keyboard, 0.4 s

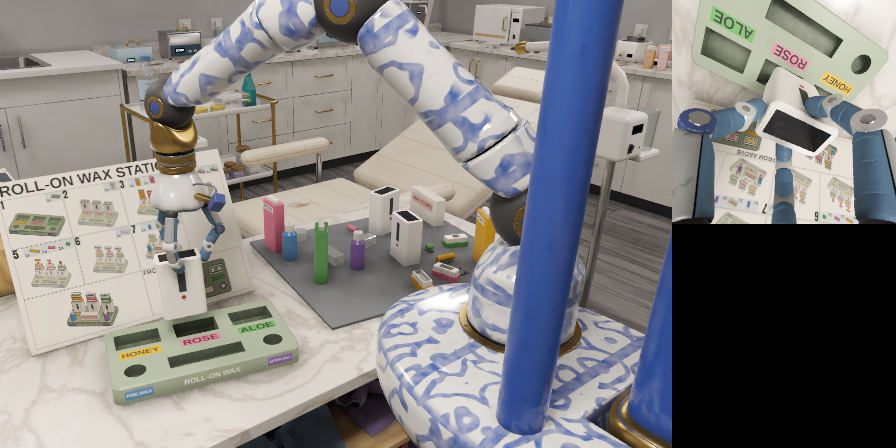R -240 446 898, 1 100 -1, -93 1 -36, 43, tips 0 -27 146, 26 15 147, -27 15 147. Base. Camera 622, 0 39 92, 100 -1 0

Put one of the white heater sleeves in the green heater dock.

> a62 f14 s18 q2 x14
